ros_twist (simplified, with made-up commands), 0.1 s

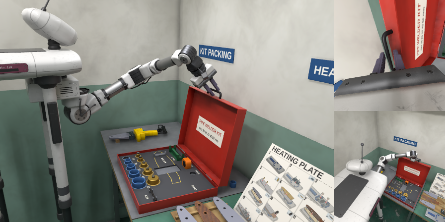R 794 -356 403, 64 -11 -76, -75 14 -65, 24. Base. Camera -6 -1250 676, 49 82 -30, 86 -51 1

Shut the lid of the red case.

twist: {linear: {x: 0.000, y: 0.000, z: 0.000}, angular: {x: 0.00, y: 0.00, z: 0.00}}
gripper: {position: 0.009}
cmd_vel: {linear: {x: 0.000, y: 0.000}, angular: {z: 0.00}}
